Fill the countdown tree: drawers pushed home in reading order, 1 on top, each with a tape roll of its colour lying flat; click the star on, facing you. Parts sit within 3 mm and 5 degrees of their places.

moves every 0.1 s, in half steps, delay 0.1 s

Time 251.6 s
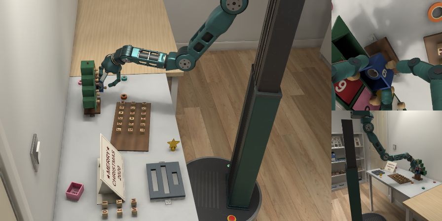C539 R435772626465593495559518421058t500458653i525514650m464521653e531718604

R502500499i506504502
R513502501500502500500
R525508504499504498500
R538520514496510498500i501501500
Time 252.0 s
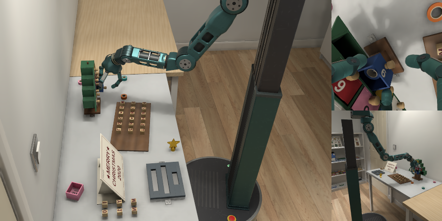C539 R436772626465593495558518421069t500457653i536521653m462522653e532718604

R548528525495514496500
R541528532495518496500
R525522534493518498500
R508514529496514498500
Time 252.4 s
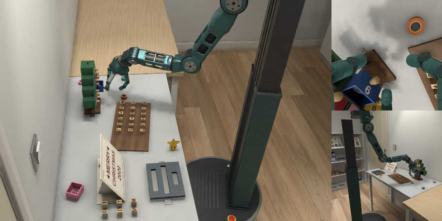C539 R444777630466594496551514415070t500457653i537521653m462522653e537721605

R494506519499508498500
R480496510499504498500
R471488501
R468488496
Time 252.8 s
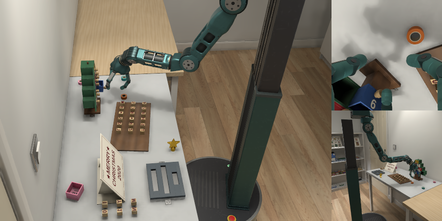C539 R444779635467594496545512411070t500457653i537521653m462522653e535720607

R469496495
R475498496m501500500
R483500497
R490500497
